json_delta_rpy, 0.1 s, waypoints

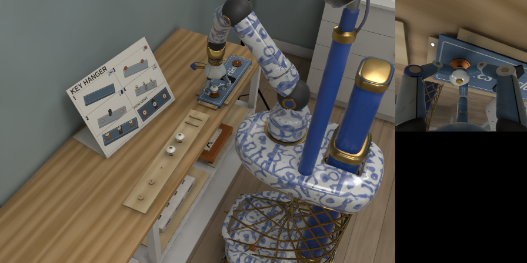R 432 -174 41, 1 0 -100, -20 -98 0, 29, tips 0 -24 132, 17 9 131, -18 16 132. Base. Camera -153 1157 1265, 31 -63 -71, -89 -45 1

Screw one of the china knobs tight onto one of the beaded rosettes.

{"arm": {"position": {"x": -2.4, "y": 2.5, "z": 1.2}, "rotation": {"roll": -0.1, "pitch": 0.0, "yaw": -0.2}, "grip": 0.10, "thumb": {"thumb_x": 0.0, "thumb_y": 1.0, "thumb_z": -0.5}, "index": {"index_x": -1.6, "index_y": -0.1, "index_z": -0.5}, "middle": {"middle_x": 1.5, "middle_y": -2.6, "middle_z": -0.5}}, "base": {"forward": -0.1, "left": -0.1, "turn_left": 0.0}}
